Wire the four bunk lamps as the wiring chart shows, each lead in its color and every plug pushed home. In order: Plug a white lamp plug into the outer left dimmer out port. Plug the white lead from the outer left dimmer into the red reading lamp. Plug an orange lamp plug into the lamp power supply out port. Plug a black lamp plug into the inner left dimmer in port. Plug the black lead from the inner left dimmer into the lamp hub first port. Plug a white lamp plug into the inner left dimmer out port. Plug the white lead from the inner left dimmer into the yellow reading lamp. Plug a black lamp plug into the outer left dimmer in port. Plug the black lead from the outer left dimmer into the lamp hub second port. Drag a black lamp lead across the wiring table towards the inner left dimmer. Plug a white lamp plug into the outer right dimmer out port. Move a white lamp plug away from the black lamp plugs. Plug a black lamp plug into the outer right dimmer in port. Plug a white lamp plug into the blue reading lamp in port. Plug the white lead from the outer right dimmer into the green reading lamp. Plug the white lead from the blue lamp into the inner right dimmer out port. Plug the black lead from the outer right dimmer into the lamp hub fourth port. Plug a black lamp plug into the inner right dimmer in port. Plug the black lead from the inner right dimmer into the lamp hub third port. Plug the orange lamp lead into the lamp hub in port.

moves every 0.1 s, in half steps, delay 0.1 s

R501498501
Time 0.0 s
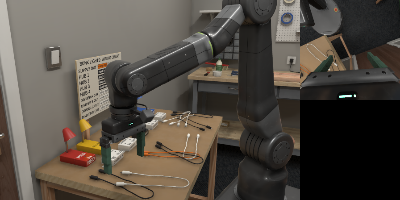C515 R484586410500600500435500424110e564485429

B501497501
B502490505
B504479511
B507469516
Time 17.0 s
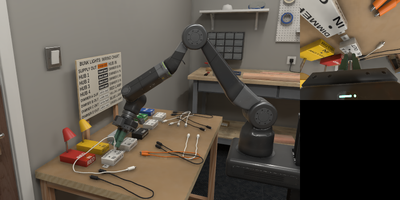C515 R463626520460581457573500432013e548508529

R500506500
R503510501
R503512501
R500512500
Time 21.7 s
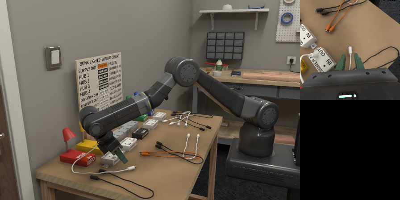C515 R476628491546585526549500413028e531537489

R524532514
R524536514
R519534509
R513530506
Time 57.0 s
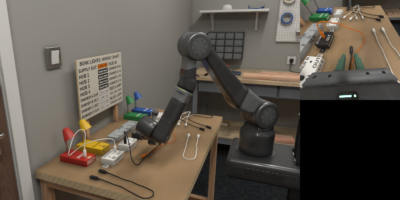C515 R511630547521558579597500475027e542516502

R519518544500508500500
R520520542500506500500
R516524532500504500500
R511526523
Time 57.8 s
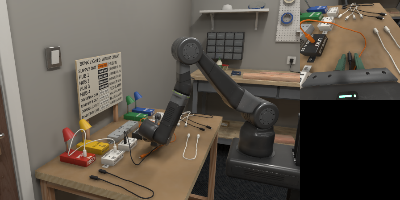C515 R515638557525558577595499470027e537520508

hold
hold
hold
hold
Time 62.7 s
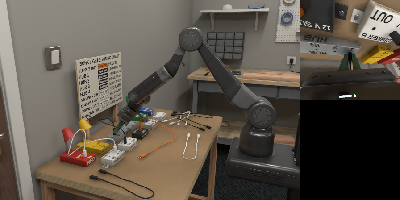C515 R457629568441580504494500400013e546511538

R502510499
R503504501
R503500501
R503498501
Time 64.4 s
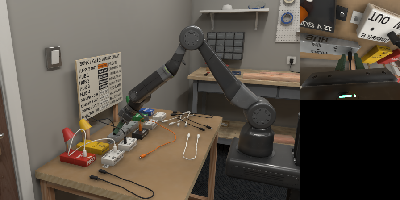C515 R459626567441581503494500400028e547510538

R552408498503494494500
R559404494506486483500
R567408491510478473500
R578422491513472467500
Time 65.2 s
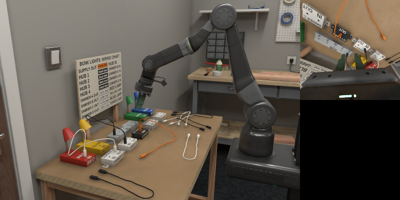C515 R490595564474596504527512404028e577490532

R601494490521466460500
R599504491523468461500
R599512491524468463500
R600518493527466463500
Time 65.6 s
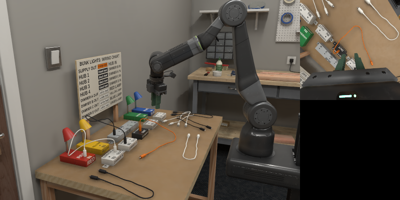C515 R514595562502598520556515419028e586486527

R598524494527466463500
R596530495528468465500
R595536496529468467500
R593544497530468468500
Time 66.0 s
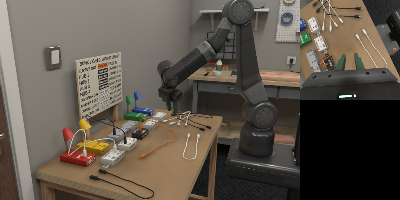C515 R533600561518590540576513436028e588485524

R591550498531468470500
R588558500531468470500
R583566503532468472500
R569574506530470476500
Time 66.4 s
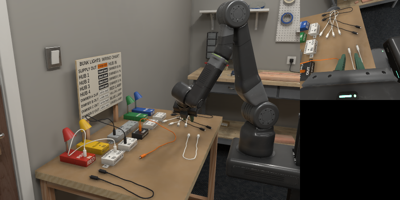C515 R552612561523572565591506460028e582487518

R554576510524474481500
R537566511514486487500
R519550509504496495500
R508526507
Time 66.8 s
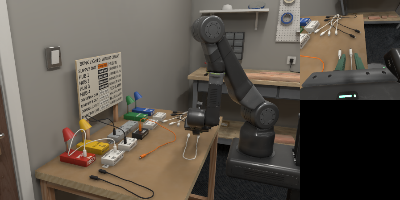C515 R563628563520558579597500475028e554504511

hold
hold
hold
R505508516
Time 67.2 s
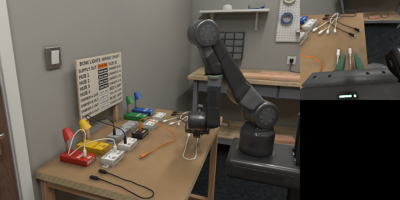C515 R563629563520558579597500475028e553505511

R509516532
R510520541500502500500
R509524539
R507528528
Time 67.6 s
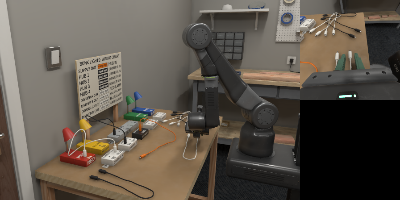C515 R565634571521558578597500474028e546509522

R507528517
R504518507
hold
hold
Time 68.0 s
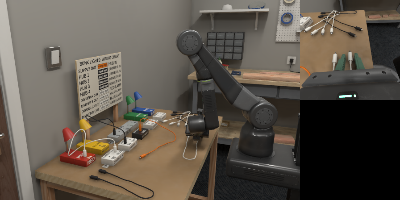C515 R565638573521558578597500474028e542514526

R503498501500500500473
hold
hold
hold
R500500500
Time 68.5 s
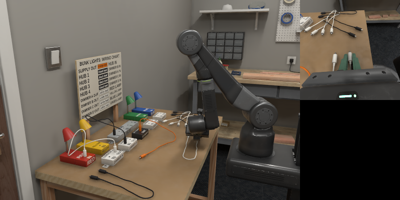C515 R565638573521558578597500474013e542514526

hold
hold
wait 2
R496472498495502503500
R486444496491506508500
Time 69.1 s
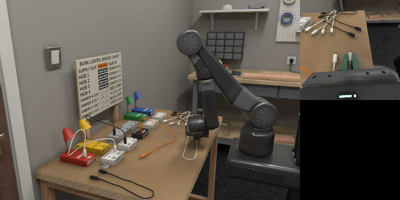C515 R565637573522559578597499474012e542514526

R470428492482510517500
R448422486472514523500
R427424482463518528500
R412432480461522532500
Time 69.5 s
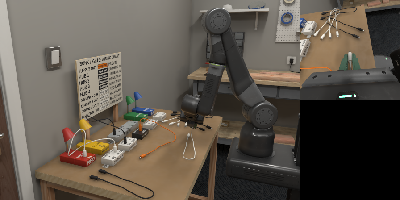C515 R556621571518574565593508465012e568494524

R399444478461522532500
R394454476459522533500
R393464475459522533500
R390470474459520533500
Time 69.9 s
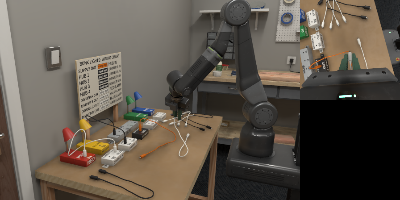C515 R534610566506593536582516446012e586486525

R390478474459520533500
R388486475458522536500
R390496474458522536500
R393504475459522533500
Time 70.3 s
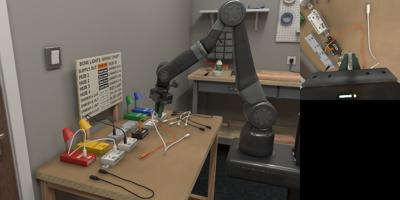C515 R509605560484598507568516428012e584487528

R395516475459522533500
R401530477457522534500
R415548482461520532500
R432562486466518529500
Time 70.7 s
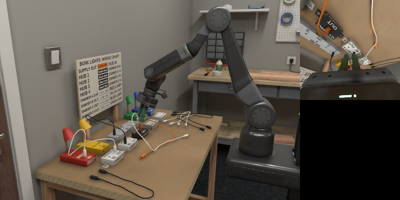C515 R486610555459590482552507415012e572492534

R459562489476512519500
R484556496489506509500
R498540497
R503524498
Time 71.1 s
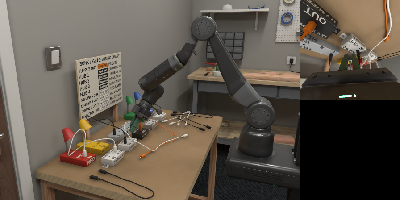C515 R477623554447581474545500411012e559501542

R504512500
R504504500
hold
hold
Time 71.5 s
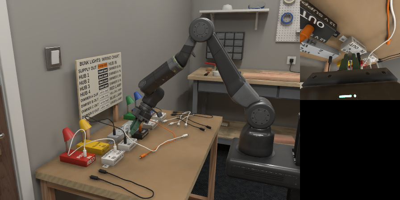C515 R477625553448581474545500411012e558502542

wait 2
R502502499
R501508497
R502510499
R502510499
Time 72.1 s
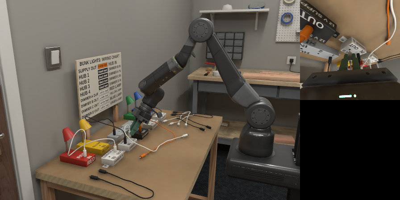C515 R477626553448581474545500411012e557503542

R502510499
R502512499
R502514499
R502518499
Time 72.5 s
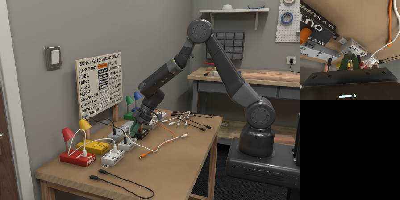C515 R477628553447581474545500411012e556503543

R502520499
R502518499
R502510499
R502502499
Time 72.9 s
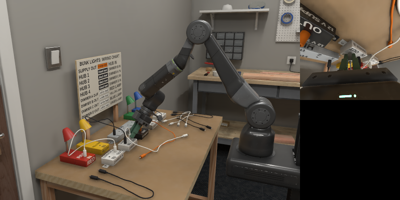C515 R477629553447580473545500411012e555504544

R502498499
hold
R502496499
hold
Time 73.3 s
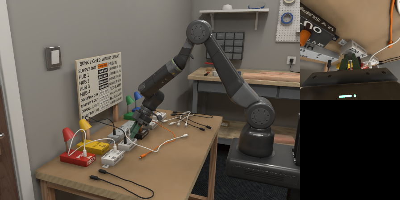C515 R477629553448581474545500411012e556504543

hold
R502496499500500500515
hold
hold
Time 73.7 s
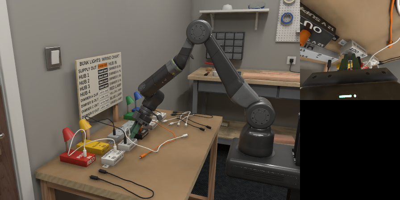C515 R477629553448581474545500411012e556504543

hold
hold
hold
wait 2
R516478507
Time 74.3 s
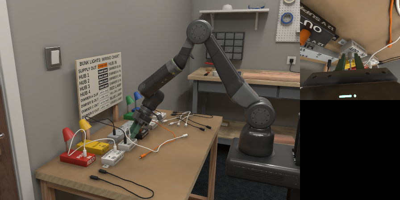C515 R477629553448581474545500411027e556504543

R532452516
R550432522505498493500
R560428523509498483500
R566442522516498468500
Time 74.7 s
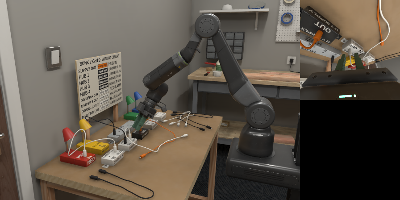C515 R485618557451584475546500411027e564498542

R568464521522496455500
R568482518527496452500
R567494516529498451500
R568502514528498449500
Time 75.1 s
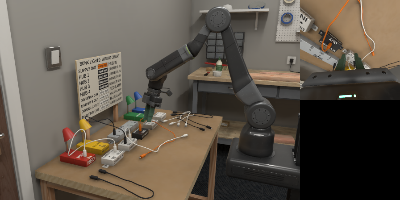C515 R500611561481598490548500412027e573492536

R568510514528496449500
R568516514529496451500
R568520514529496451500
R567526512529496451500
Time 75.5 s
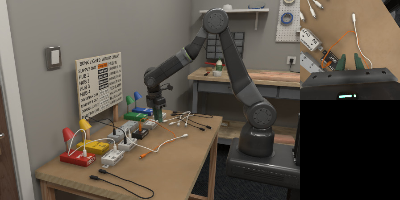C515 R516614565522597513550500414027e566495531

R567530512529496451500
R565532513532496451500
R564536514530496452500
R558538512528496456500
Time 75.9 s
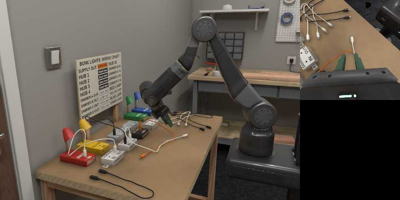C515 R529620567551580532553500415027e557501529

R549536513524496463500
R539534512517498474500
R529530511508500486500
R516518507503500494500
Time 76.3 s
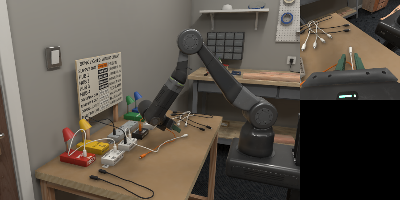C515 R538628570567560544555500416027e543513527

hold
hold
R502498499
R505500501
R517506509
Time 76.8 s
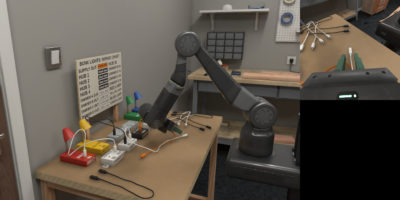C515 R539630570568558544555500416027e541515528

R528514516
R534518522
R534520522
R528526516
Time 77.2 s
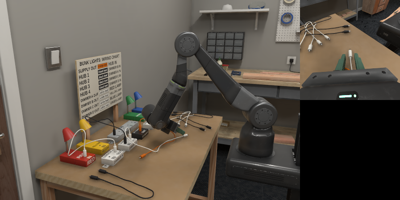C515 R545633574568558544554500416027e540516531

R519528509
R509518504
R503504501
hold
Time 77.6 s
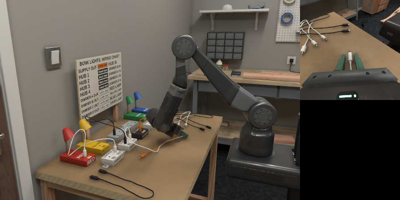C515 R548638576568558544555500416027e538519533

R500498500501500502473
hold
hold
hold
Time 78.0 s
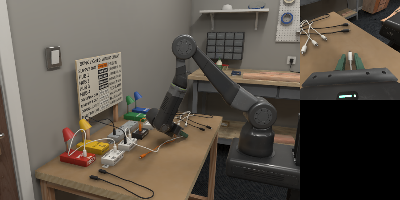C515 R548638576568558545554501416021e538519533

hold
hold
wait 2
R499474498498502501500
R494444497499504505500
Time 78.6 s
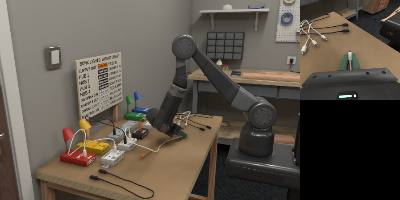C515 R548638576568558545555501416013e538519533

R478418490497514515500
R462408483496522525500
R445408477497528530500
R433414472497530534500
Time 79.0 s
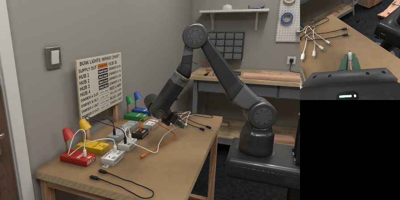C515 R543622574565567537546504411013e551506532

R421422467496532537500
R413430465498532540500
R406440462501534541500
R402448460501534541500
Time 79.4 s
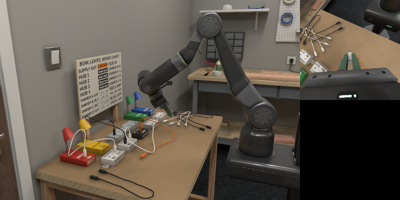C515 R523603566547586520518513402013e564496529

R398456460502534543500
R398462460505534544500
R397470458506534543500
R397478458507534544500
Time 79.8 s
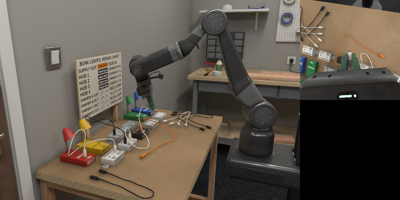C515 R500593557523596514487517402013e566495526

R396488461509534543500
R396494461511534542500
R396504461511534542500
R397514463514534543500
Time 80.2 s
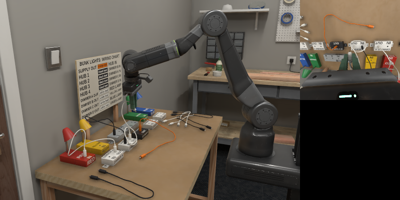C515 R480591549499598517460516409013e563496523

R400528463515534542500
R403542464517534541500
R412560468518532538500
R426578472518530536500
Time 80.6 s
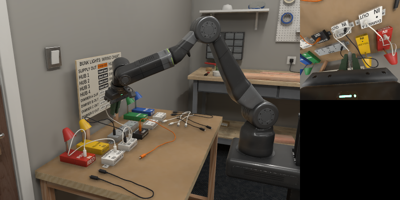C515 R457596541477592531434509425013e554503516

R447592480514524529500
R464598486511516519500
R483582494506506510500
R494560497
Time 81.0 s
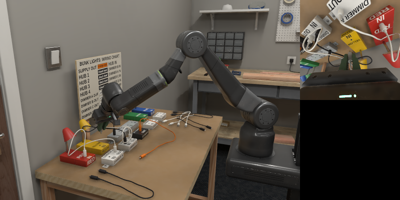C515 R444617536466581547420501440013e539519509

R500536500
R503522501500500500500
R503508501
R503502501
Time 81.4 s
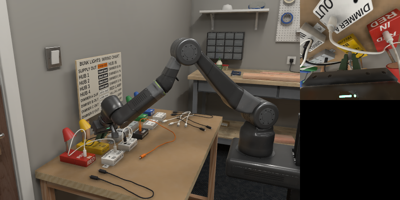C515 R443624536465581547420500440013e536521509

hold
hold
R502504503
R500508504
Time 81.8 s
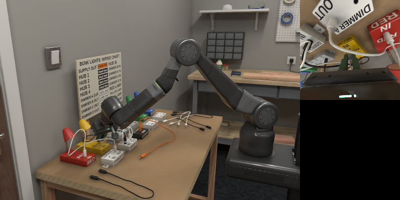C515 R443625536465581547420501440013e536522509

R502510503
R503508501
R503510501
R503512501
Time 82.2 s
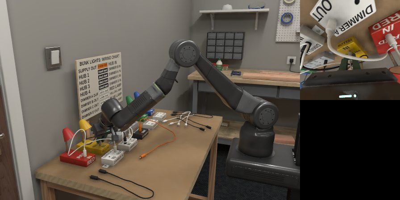C515 R443627536465581547420501440013e535523509

R501516502
R501518502
R501520502
R501518502
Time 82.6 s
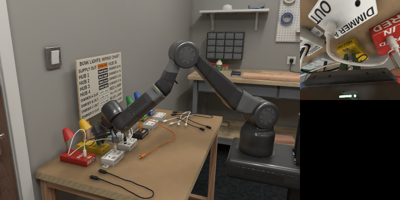C515 R443629536465580548420501440013e534524509

R502510503
R502504503
R502500503
R501498502
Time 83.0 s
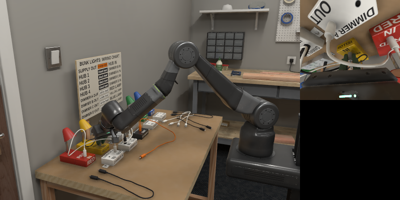C515 R443629536465581548420501440013e534524509

hold
hold
R501498502500500500514
hold
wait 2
